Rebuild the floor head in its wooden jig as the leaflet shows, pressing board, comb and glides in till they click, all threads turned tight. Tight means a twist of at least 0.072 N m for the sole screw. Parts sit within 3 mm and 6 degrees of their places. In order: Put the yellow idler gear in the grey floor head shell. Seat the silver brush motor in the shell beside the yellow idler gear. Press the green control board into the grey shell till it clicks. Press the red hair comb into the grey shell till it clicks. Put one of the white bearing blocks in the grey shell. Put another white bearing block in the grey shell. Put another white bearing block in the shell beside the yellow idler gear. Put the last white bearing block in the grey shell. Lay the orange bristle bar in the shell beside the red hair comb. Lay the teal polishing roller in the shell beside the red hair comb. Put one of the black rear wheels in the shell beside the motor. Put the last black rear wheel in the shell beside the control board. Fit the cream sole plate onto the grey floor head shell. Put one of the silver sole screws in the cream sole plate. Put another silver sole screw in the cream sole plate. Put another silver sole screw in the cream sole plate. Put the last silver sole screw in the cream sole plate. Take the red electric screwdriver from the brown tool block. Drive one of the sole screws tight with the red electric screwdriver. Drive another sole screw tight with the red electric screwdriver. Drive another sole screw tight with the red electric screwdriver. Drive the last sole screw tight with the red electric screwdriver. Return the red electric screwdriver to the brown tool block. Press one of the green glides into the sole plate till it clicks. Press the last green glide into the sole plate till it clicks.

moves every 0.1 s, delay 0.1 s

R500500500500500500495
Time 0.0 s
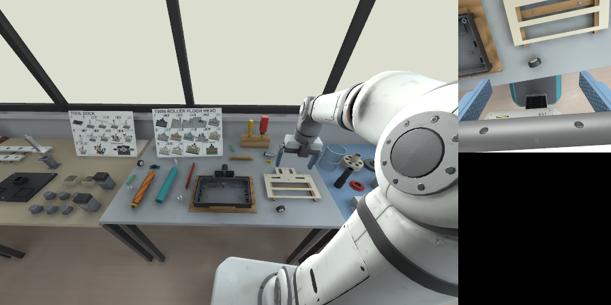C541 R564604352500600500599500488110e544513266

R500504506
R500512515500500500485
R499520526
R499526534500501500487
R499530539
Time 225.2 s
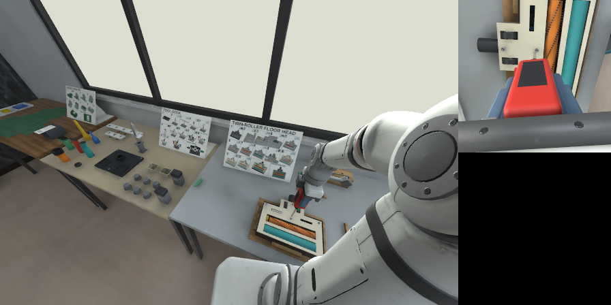C541 R572629332500600501476501403042e545513263

R512493529
R512498531
R510499527
R508499519
R506499513
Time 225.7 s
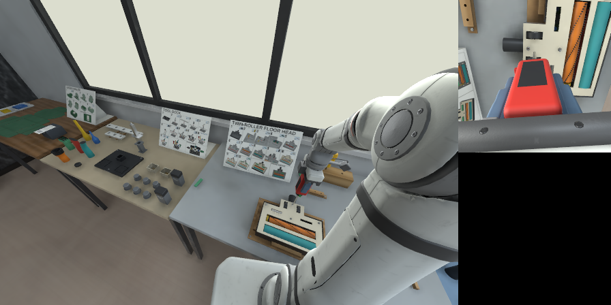C541 R578627345499600500476500403042e549514273

R503500507
hold
hold
hold
R500504499
R500509499
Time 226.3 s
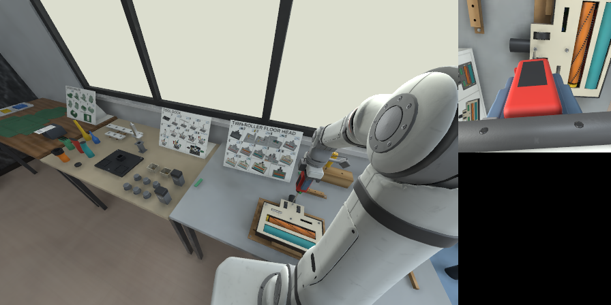C541 R579627348500600501476500403042e550515277

R500510499
R500508500
R500507499
R500507500
hold
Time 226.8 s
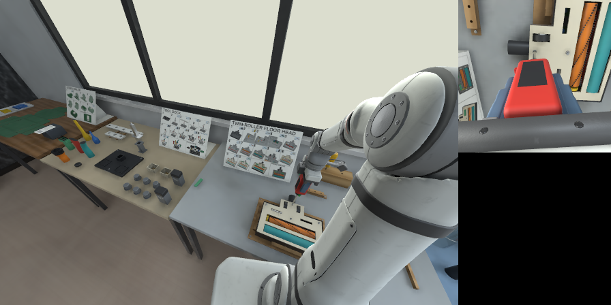C541 R579631348500600500476500403042e551516279

R500507500
R499507500500500500500
hold
hold
R500507500
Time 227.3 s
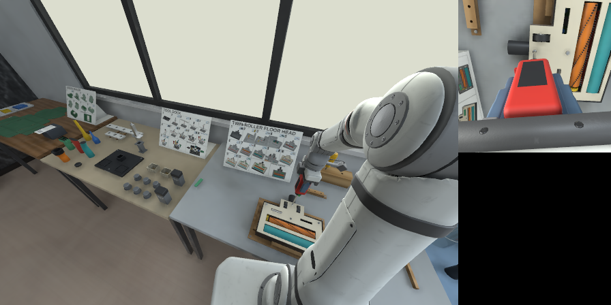C541 R579631348500600500476500403042e551516280

hold
R500507500
hold
R500507500
hold
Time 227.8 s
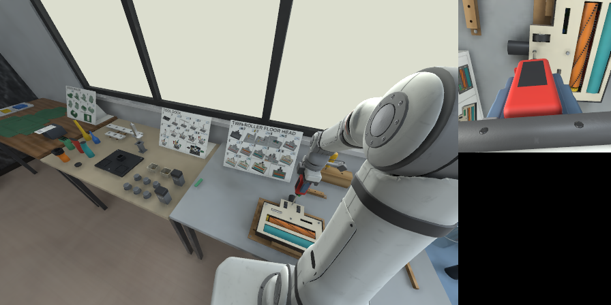C541 R579632348500600500476500403042e551516280

R500507500
hold
R500507500
hold
R500507500
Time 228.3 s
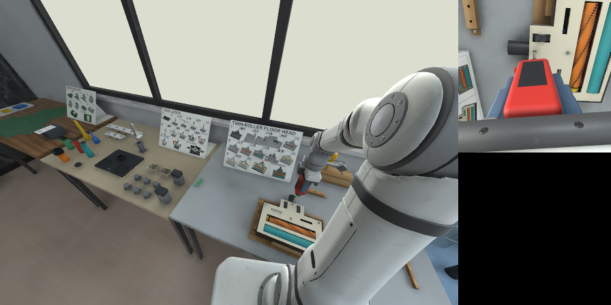C541 R579632348500600500476500403042e551516280

hold
hold
R500507500
hold
hold
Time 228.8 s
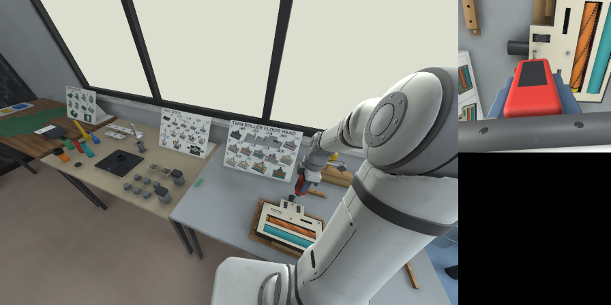C541 R579632348500600500476500403042e551516280

hold
R500507500
hold
hold
hold
